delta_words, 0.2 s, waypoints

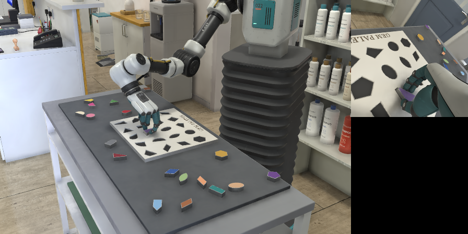R -96 586 1207, 0 100 0, 79 -1 -61, 19, tips 15 29 124, 24 62 125, 6 63 125, -10 43 56, -22 42 51. Base. Camera 1426, 0 41 91, 100 0 0

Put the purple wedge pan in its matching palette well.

R left 1 up 12 away 1 tipaway 0 open 6t500498500i500504500m500504500r500499501l500499501 B500500500
